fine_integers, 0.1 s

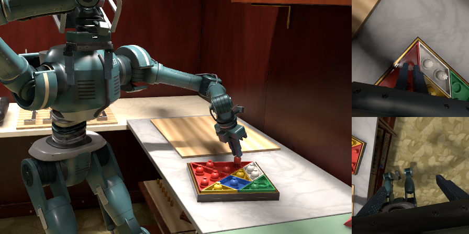R 355 -217 400, 0 0 -100, 0 -100 0, 110. L 482 325 80, 10 40 -91, 97 -22 1, 11. Base. Camera 1242 -884 600, -63 73 -27, 75 66 3
35539,-21692,39975,31412,9,8,11000,48211,32541,7963,-22190,-17710,-4888,1149,0,0,0

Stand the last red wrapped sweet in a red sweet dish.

35540,-21720,39941,31417,3,-1,11000,48127,32449,7589,-22216,-17708,-4880,28,9,-17,0
